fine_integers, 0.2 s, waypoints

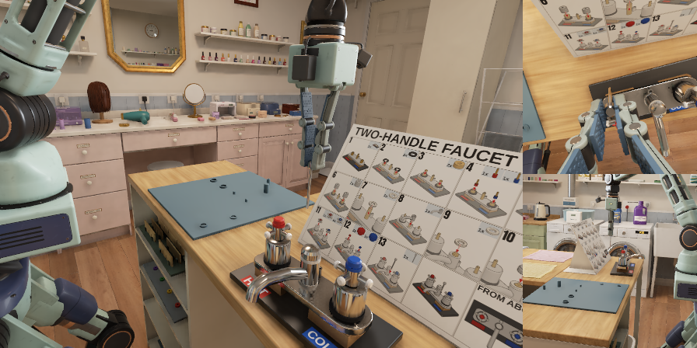R 460 -319 231, 1 0 -100, 9 -100 0, 13. Base. Camera 90 -685 362, 55 77 -31, 82 -57 3
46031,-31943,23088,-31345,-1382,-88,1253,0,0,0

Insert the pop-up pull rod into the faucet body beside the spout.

43661,-36566,23054,-31476,-1409,-15,761,2,27,0
